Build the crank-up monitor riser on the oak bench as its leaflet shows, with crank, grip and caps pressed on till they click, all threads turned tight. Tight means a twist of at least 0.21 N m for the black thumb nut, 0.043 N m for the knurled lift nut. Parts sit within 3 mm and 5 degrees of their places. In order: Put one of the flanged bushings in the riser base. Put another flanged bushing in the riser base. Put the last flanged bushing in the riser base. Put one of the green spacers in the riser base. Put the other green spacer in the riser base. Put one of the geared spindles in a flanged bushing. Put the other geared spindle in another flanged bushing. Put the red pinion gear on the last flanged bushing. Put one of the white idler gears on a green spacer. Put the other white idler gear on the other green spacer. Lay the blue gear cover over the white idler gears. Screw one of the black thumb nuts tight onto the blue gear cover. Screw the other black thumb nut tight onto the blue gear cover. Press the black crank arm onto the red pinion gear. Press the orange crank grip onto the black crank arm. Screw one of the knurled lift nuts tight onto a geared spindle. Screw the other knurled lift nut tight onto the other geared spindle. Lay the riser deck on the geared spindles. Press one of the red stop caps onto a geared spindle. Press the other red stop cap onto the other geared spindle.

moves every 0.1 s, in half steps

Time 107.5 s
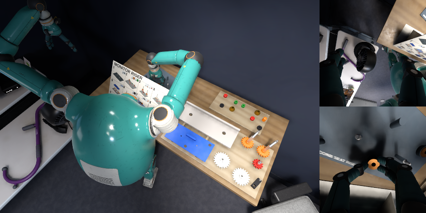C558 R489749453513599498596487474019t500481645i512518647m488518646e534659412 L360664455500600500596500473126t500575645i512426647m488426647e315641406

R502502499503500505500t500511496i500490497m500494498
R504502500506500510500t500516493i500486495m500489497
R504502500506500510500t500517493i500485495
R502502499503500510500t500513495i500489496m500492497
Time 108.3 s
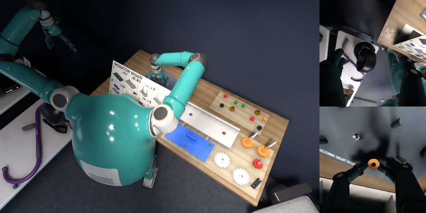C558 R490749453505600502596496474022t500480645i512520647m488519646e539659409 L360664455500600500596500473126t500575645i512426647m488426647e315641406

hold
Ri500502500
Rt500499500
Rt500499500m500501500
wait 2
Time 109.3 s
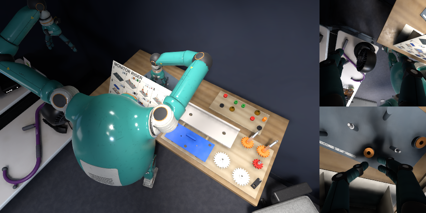C558 R492742446505600503595496470021t500481644i512518646m488520646e543655405 L360664455500600500596500473126t500575645i512426647m488426647e315641406

R562462432499522503500t500497502i500502501m500501501e560460433
R580470438501524502500t500497502m500501501
R591478445500526500500
R594482455498528501500
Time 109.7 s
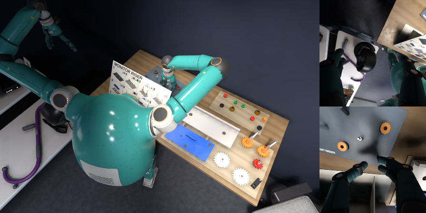C558 R509736433504600503588497452023t500479646i512519647m488520647e557648389 L360664455500600500596500473126t500575645i512426647m488426647e315641406

R600488461498530501500
R601492463498528501500e548498408
R603494466501528502500e537496410
R604494470501528502500e532502413
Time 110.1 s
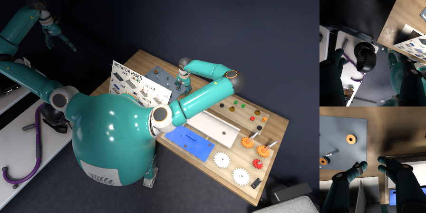C558 R531734425503600502576499434024t500479646i512519647m488520647e568648368 L360664455500600500596500473126t500575645i512426647m488426647e315641405

R604500470498528501500e527510421
R606498474500530500500
R607498476500530500500
R607502476500528500500
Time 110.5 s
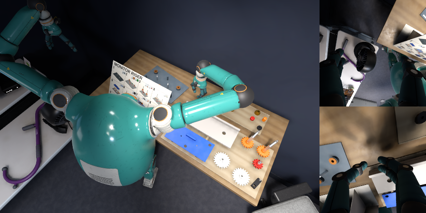C558 R554734419502600501560500420024t500479646i512519647m488520647e572650351 L360664455500600500596500473126t500575645i512426647m488426647e315641406

R605504477500528500500
R608504477500528500500
R609504479500528500500
R607506480500528500500
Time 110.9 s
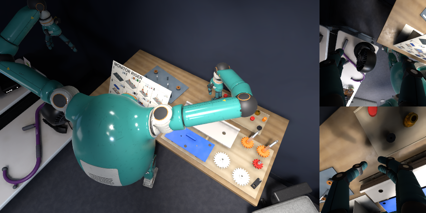C558 R577735413501600501541500409024t500479646i512519647m488520647e574652342 L360664455500600500596500473126t500575645i512426647m488426647e315641406

R605508481500528500500
R608508482500530500500e501504502
R608510482500530500500e500502512
R608512482499528498500
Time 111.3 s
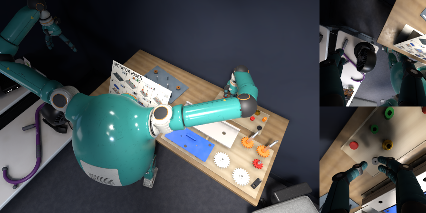C558 R600737409500600500520500402024t500479646i512519647m488520647e574653342 L360664455500600500596500473126t500575645i512426647m488426647e315641406

R608514482499528498500
R605514484500526500500
R592518487500524500500
R575518490499520498500
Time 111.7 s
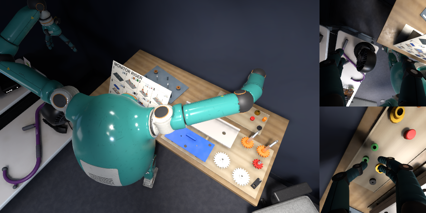C558 R621740406499600500502500400024t500479646i512519647m488520647e575658350 L360664455500600500596500473126t500575645i512426647m488426647e315641406

R556518492499514498500
R535516496502508499500
R515510498502504499500
hold
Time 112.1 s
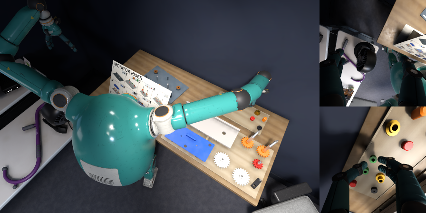C558 R627743405500600500496500400024t500479646i512519647m488520647e575662356 L360664455500600500596500473126t500575645i512426647m488426647e315641406

R500500500
hold
hold
R498520501
R494536501
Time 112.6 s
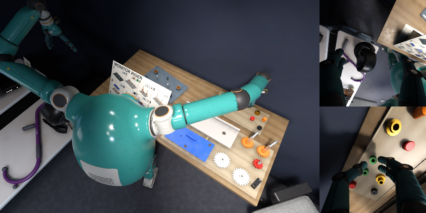C558 R627746405500600500496500400024t500479646i512519647m488520647e575663356 L360664455500600500596500473126t500575645i512426647m488426647e315641406

R494538501
R497528499
R500520500
R500512500
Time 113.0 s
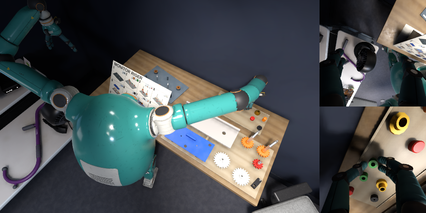C558 R626751405500600500496500400024t500479646i512519647m488520647e575665357 L360664455500600500596500473126t500575645i512426647m488426647e315641406

R500506500
hold
hold
Rt500505500i500496500m500496500
Rt500506500i500495500m500495500
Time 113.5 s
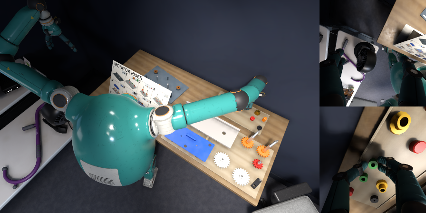C558 R626752405500600500496500400020t500481646i512518647m488518647e575666357 L360664455500600500596500473126t500575645i512426647m488426647e315641406

Rt500506500i500495500m500495500
Rt500505500i500495500m500495500
Rt500504498i500498499m500498499
Rt500507497i500495498m500495498
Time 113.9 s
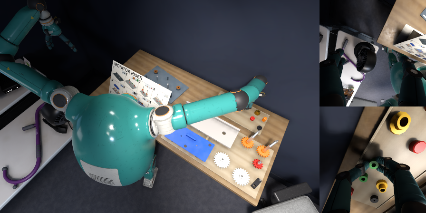C558 R626752405500600500496500400013t500485646i512515647m488515647e575666357 L360664455500600500596500473126t500575645i512426647m488426647e315641406

Rt500511495i500493497m500492497
Rt500510496m500492497
Rt500510496i500492497m500491497
hold
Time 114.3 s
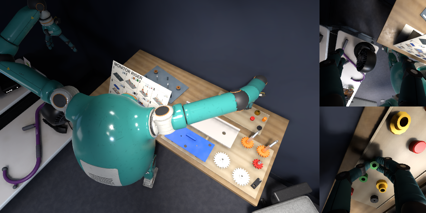C558 R626752405500600500496500400011t500487645i512514646m488515646e575666357 L360664455500600500596500473126t500575645i512426647m488426647e315641406

hold
R500488500i500493498
R497472502
R478460511
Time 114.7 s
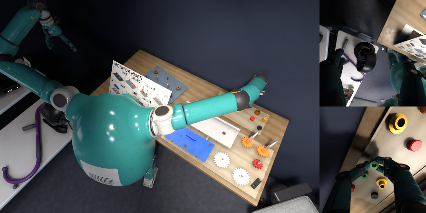C558 R625748405500600500496500400011t500487645i512514646m488515646e575664356 L360664455500600500596500473126t500575645i512426647m488426647e315641406

R456456520e496458481
R431458532
R411464542
R400472544498498501500
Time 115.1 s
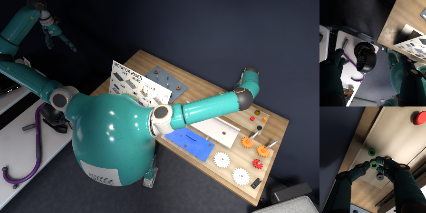C558 R610740413501600500497500400011t500487645i512514646m488515646e574656352 L360664455500600500596500473126t500575645i512426647m488426647e315641406

R400478544
R401482545499498503500
R401484545
R400486546
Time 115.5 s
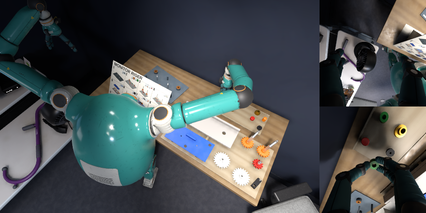C558 R588736422500600500498500400011t500487645i512514646m488515646e573653353 L360664455500600500596500473126t500575645i512426647m488426647e315641406

R399488545e491484531
R399490545500498500500e488482538
R401490545e486486546
R400494544499498503500e485492549
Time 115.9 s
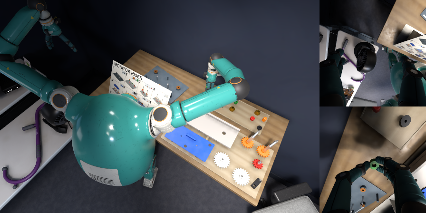C558 R567733432501600500499500400011t500487645i512514646m488515646e571650361 L360664455500600500596500473126t500575645i512426647m488426647e315641405

R397492546499498503500e481490554
R401494545e477490558
R401494545501498502500e473492560
R399494545e466490565
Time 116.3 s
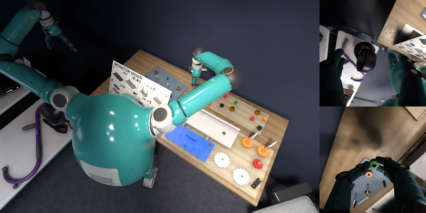C558 R545732442500600500500500400011t500487645i512514646m488515646e566648373 L360664455500600500596500473126t500575645i512426647m488426647e315641406

R399496545
R400500544498498501500
R400500546
R400498546
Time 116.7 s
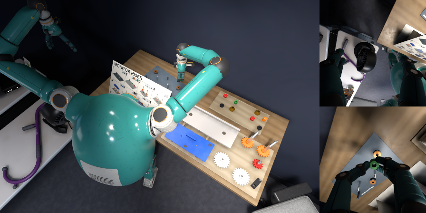C558 R523732452500600500501500400011t500487645i512514646m488515646e557647388 L360664455500600500596500473126t500575645i512426647m488426647e315641405

R401500545501498502500
R400500544e435502567
R400504544500498500500e429502564
R401504545
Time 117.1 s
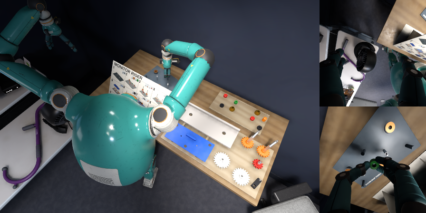C558 R505732461500600500502500400011t500487645i512514646m488515646e543647402 L360664455500600500596500473126t500575645i512426647m488426647e315641405

R405508543
R421512536
R441512526501498502500
R465510516
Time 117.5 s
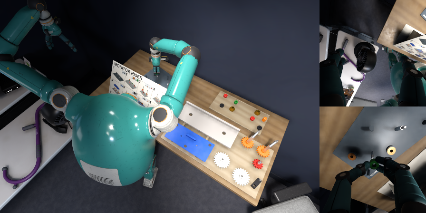C558 R486734469500600500503500400011t500487645i512514646m488515646e530651412 L360664455500600500596500473126t500575645i512426647m488426647e315641405

R484510508
R495506503
Rt500508497i500492497m500491496
hold
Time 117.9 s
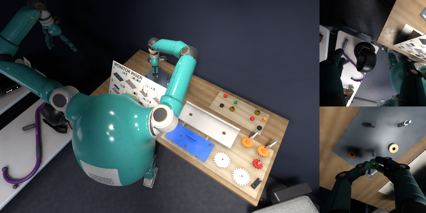C558 R485735470500600500503500400011t500486645i512513646m488514646e528652413 L360664455500600500596500473126t500575645i512426647m488426647e315641405

R500500500
hold
hold
hold
R510504501498500497500
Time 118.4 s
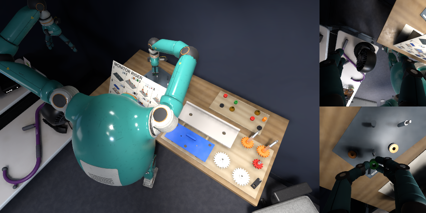C558 R485735470500600500503500400011t500486645i512513646m488514646e528652413 L360664455500600500596500473126t500575645i512426647m488426647e315641405

R519510500496500493500
R516514500
R509512499
R503514501
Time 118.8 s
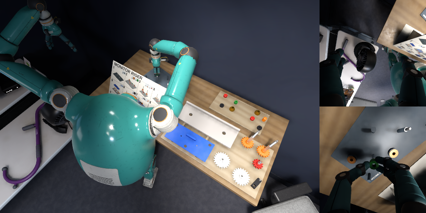C558 R488738470502600498503498400011t500486645i512513646m488514646e528654414 L360664455500600500596500473126t500575645i512426647m488426647e315641405

R500516500
R499518498
R500518500
R500514500
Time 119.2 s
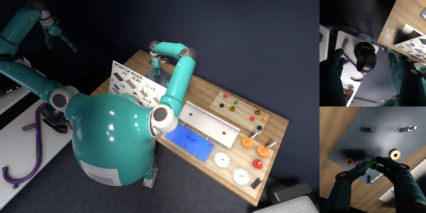C558 R488741470503600498503498400011t500486645i512513646m488514646e528656414 L360664455500600500596500473126t500575645i512426647m488426647e315641405

R500510500
R500506500
R500506500
hold
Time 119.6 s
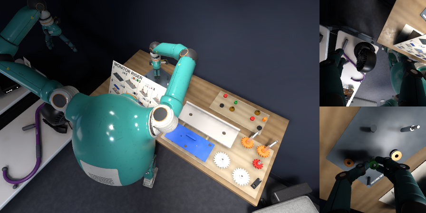C558 R488743470503600498503498400011t500486645i512513646m488514646e527657414 L360664455500600500596500473126t500575645i512426647m488426647e315641405

hold
hold
R500516500t500514494i500489496m500488496
R500532500t500517492i500487494m500486494
R500536500
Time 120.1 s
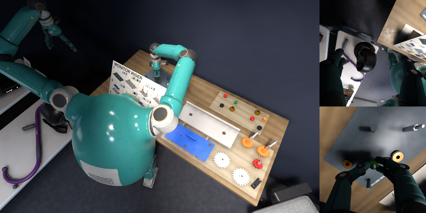C558 R488747470503600498503498400010t500486645i512513646m488514646e527659415 L360664455500600500596500473126t500575645i512426647m488426647e315641405

R500530500
R500520500t500517492
R500512500t500513494i500490496m500489496
Rt500505498i500497499m500496499
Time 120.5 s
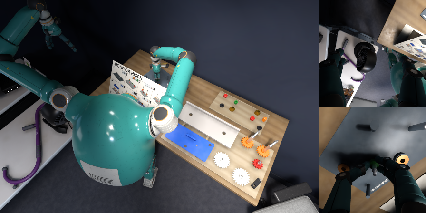C558 R488751470503600498503498400010t500486645i512513646m488514646e527661416 L360664455500600500596500473126t500575645i512426647m488426647e315641405

R500502500t500499500i500501500m500501500
Rt500498500i500502500m500502500
Rt500497500i500503500m500503500
Rt500497500i500503500m500503500
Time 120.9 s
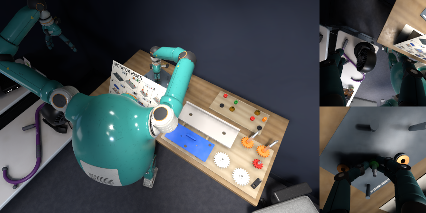C558 R488751470503600498503498400015t500484645i512515646m488516646e527662416 L360664455500600500596500473126t500575645i512426647m488426647e315641405

hold
hold
Rt500498500i500502500
hold
Rt500498500m500501500
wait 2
R500478500
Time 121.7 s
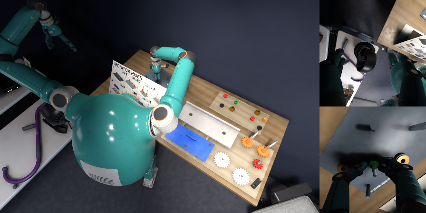C558 R488751470503600498503498400022t500480645i512519646m488519646e527662416 L360664455500600500596500473126t500575645i512426647m488426647e315641405

R502452499t500499500i500501500m500501500
R513434494500506500500e514452485
R531434486500512500500
R561450473500522500500
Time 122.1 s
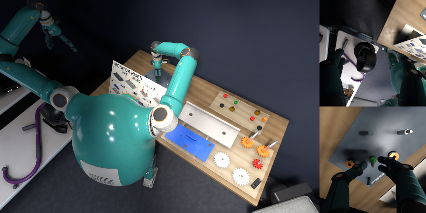C558 R491739468502600499499499400024t500479645i512519646m488520646e530653412 L360664455500600500596500473126t500575645i512426647m488426647e315641406

R585470463500530500500
R598486457500536500500
R598492457500536500500
R598494457500536500500
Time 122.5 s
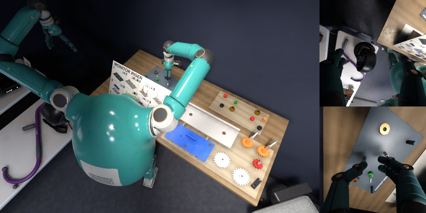C558 R511735460502600499474500403024t500479645i512520646m488520646e545648401 L360664455500600500596500473126t500575645i512426647m488426647e315641406

R597494456499536498500
R595494457500536500500e549486438
R600496456500536500500
R600496456500536500500
